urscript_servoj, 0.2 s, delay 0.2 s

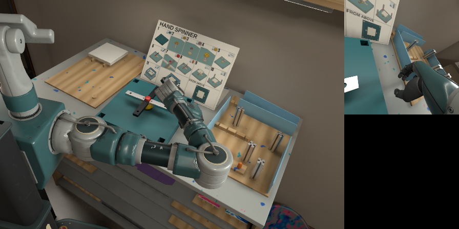R joints 90 93 -91 130 53 -95 97, 392 -418 916, 0 0 -100, 47 -88 0, 32, tips 15 24 125, 23 70 126, 6 71 126, -10 40 66, -22 40 59. Torso joints 616. Base. Camera -406 -443 1708, 72 9 -68, 20 -98 9
servoj([1.5750, 1.6288, -1.5859, 2.2745, 0.9204, -1.6578, 1.7003])
rq_move(170)
set_thumb([0.015, 0.024, 0.125])
set_index([0.023, 0.070, 0.126])
set_middle([0.006, 0.071, 0.126])
set_ring([-0.010, 0.040, 0.066])
set_little([-0.022, 0.040, 0.059])
set_torso([0.616])
set_base([0.000, 0.000, 0.0000])

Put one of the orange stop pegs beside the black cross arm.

servoj([1.5816, 1.6280, -1.5783, 2.2744, 0.9286, -1.6673, 1.6937])
set_little([-0.021, 0.040, 0.059])
set_torso([0.636])
set_base([0.000, 0.000, -0.0001])
